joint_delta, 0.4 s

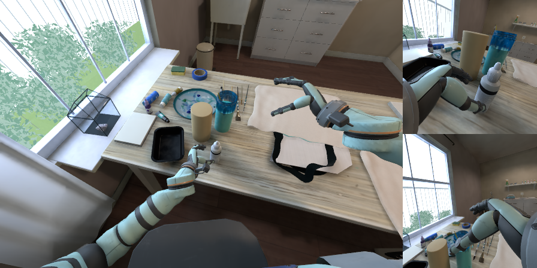R joints -5 84 4 137 19 -22 128, 437 -247 354, 45 76 -47, 88 -27 40, 81, tips 13 -10 103, 18 89 104, 3 90 105. L joints 15 10 -49 105 -8 -59 125, 425 -65 79, 33 -75 -57, -92 -40 0, 59, tips 13 -4 105, 18 -75 106, 4 -75 105. Torso joints 276. Camera 116 -9 632, 60 -6 -80, -9 -100 1

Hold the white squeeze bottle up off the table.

R500500500501500499500500 L521452495402446549519501t500501500i500500500m500500500
